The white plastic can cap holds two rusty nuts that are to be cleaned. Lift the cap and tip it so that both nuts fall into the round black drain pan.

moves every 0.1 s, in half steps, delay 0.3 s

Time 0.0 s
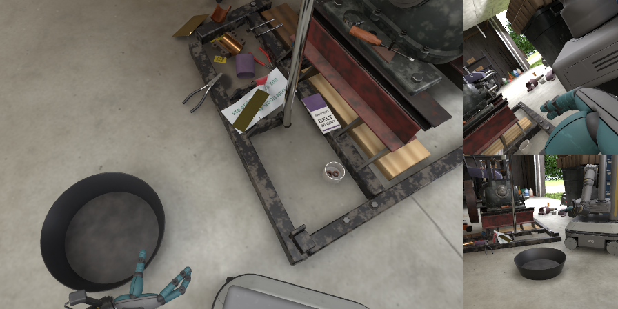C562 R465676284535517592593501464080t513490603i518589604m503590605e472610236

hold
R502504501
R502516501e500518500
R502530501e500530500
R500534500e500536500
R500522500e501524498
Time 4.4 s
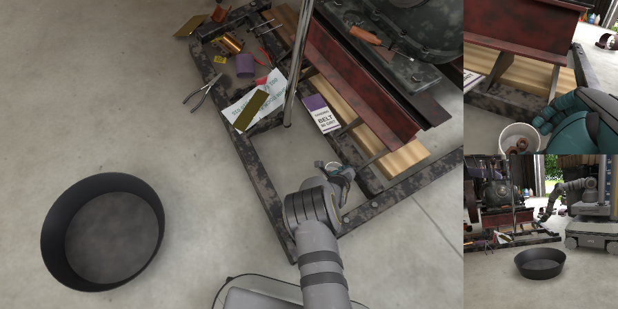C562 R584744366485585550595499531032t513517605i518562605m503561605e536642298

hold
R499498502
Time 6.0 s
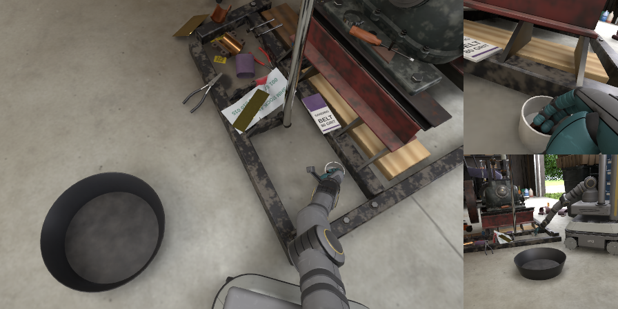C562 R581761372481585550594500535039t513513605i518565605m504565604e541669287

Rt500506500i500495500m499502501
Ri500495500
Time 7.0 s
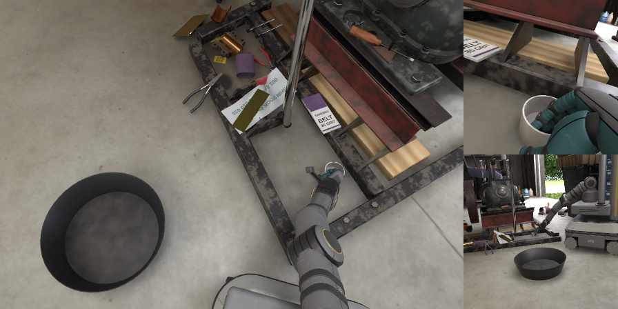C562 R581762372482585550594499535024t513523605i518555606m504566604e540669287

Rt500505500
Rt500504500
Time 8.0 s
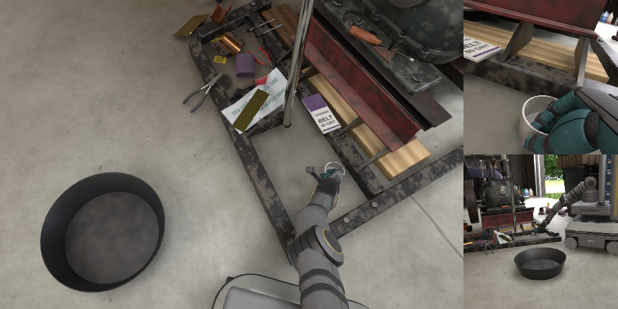C562 R581762372482585550594499535012t513535605i518553606m504566604e540669287

Rt502517491i499485494m499494499
R501502498
R504486498500500500500
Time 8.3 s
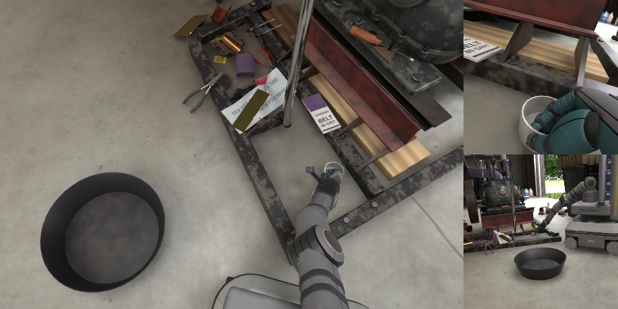C562 R581762372482585550594499535006t514539603i518550605m504565604e540669287

R499462497e502426543
R486428496t502515492m500497500
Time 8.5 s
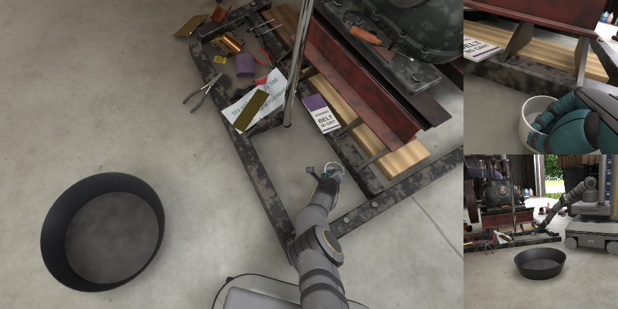C562 R581762372482585550594499535004t514540602i517549605m504564604e540669287

R461400491i499485494
R434388481498498503500t503515492i499484493
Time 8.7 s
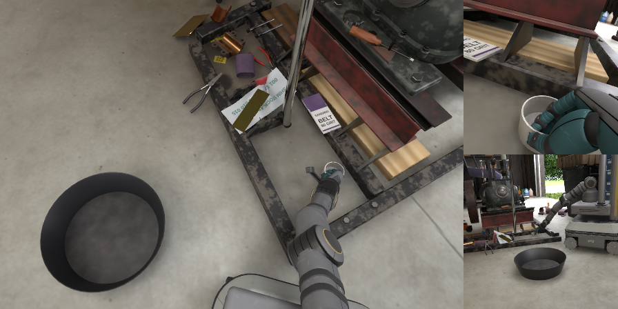C562 R581762371482585550594499535004t514540602i517549605m504563603e540668287

R414390472m500499500e442346526
R398404464i500483493
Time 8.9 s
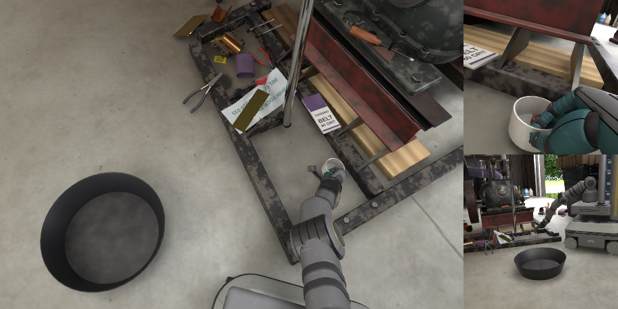C562 R582757371483584551594499535000t512542601i518549605m503559603e540659292

R388420461
R381434456
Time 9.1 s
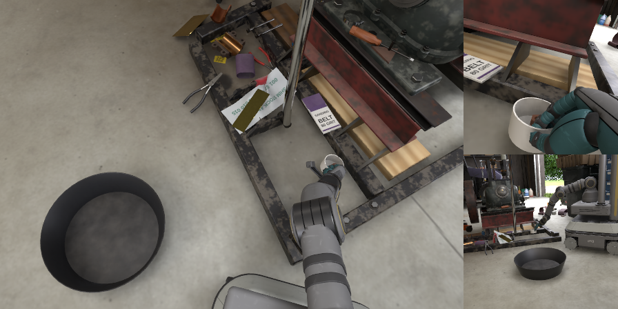C562 R578747370482584551594499535000t512542601i517549605m504560603e537646297

R377444456499498502500
R374452454498496503500
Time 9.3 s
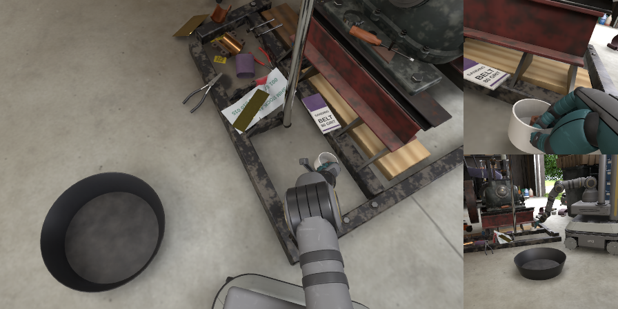C562 R569739367481584550594500535000t511542601i516549605m504559603e531634298

R372460453495492509500
R372468453493486515500t505515493m500499500
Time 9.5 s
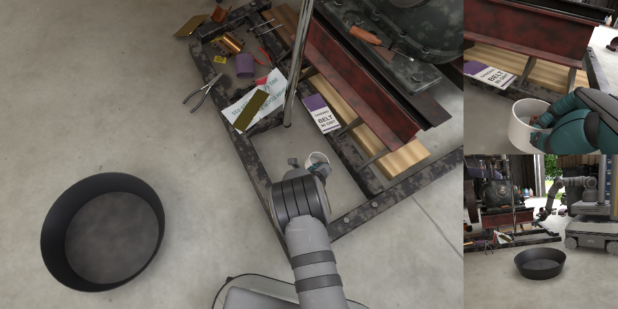C562 R562734365481584550594500535000t511542601i516549605m504559603e523626297

R371472455491482518500
R371478455489480522500
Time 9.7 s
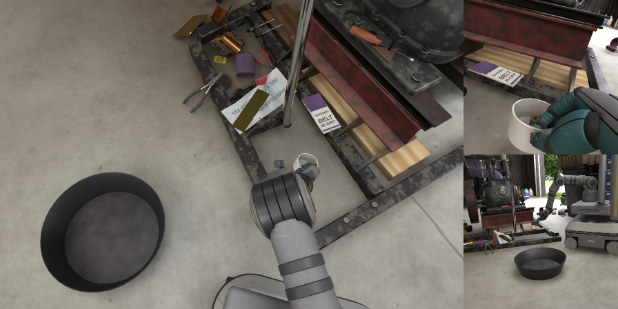C562 R552729361480584550593500536000t512542601i517549605m504559603e516621294

R369480454488478523500i500482492
R371484455488478523500
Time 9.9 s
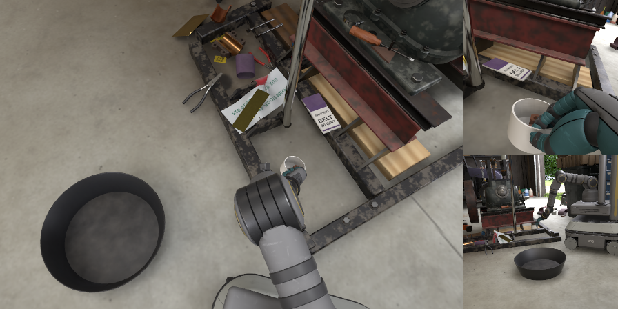C562 R538726356476585548592504539000t512542601i517549605m504559603e511616291

R371486455488478523500
R371490455488478523500
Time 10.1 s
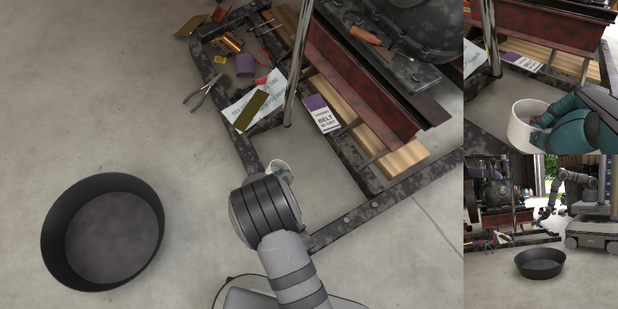C562 R527724352468584544589511544000t512542602i517549605m504559604e509611289

R369492454488478523500
R369494454490476524500
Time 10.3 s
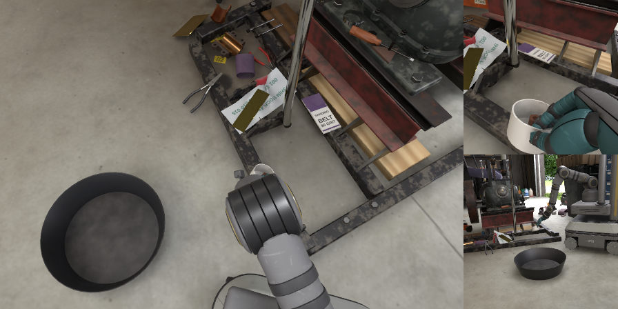C562 R516722348460583539585518549000t512542602i516549605m504559604e508607287

R370494456490476524500
R370496456490478524500
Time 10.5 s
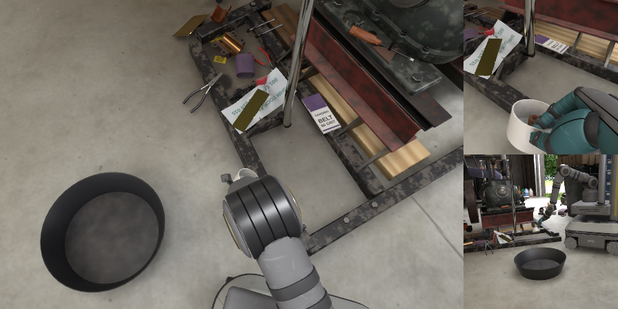C562 R505721344452582533581525553000t512542602i516549605m504559604e507604285

R370498456488478523500
R369500454488478523500e500512504
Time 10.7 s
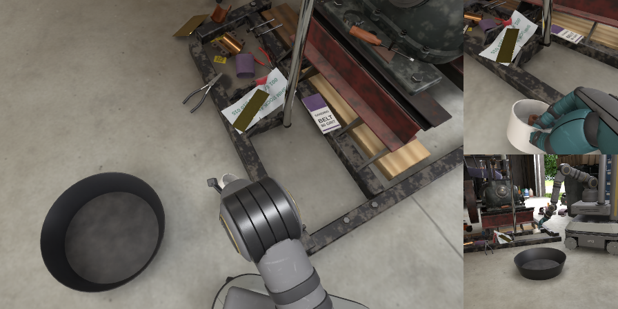C562 R493721339445579527575532558000t512542602i516549605m504559604e507603284

R371502455488478523500e510522515
R370502456490478524500e509530520
